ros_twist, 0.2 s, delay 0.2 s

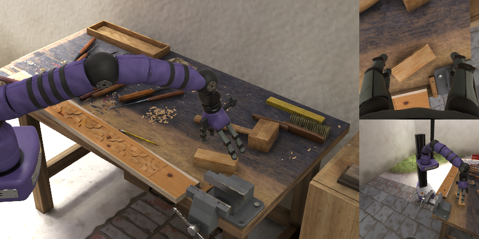R 761 71 96, 26 2 -97, 54 -84 13, 126, tips 18 -74 147, 18 74 147, -18 74 147, -18 -74 147. Camera 483 -1341 1204, 8 81 -58, 100 -9 1

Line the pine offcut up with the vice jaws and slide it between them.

twist: {linear: {x: -0.026, y: 0.009, z: -0.012}, angular: {x: -0.07, y: 0.26, z: 0.66}}
gripper: {position: 0.126}
thumb: {thumb_x: 0.000, thumb_y: 0.000, thumb_z: 0.000}
index: {index_x: 0.000, index_y: 0.000, index_z: 0.000}
middle: {middle_x: 0.000, middle_y: 0.000, middle_z: 0.000}
ring: {ring_x: 0.000, ring_y: 0.000, ring_z: 0.000}
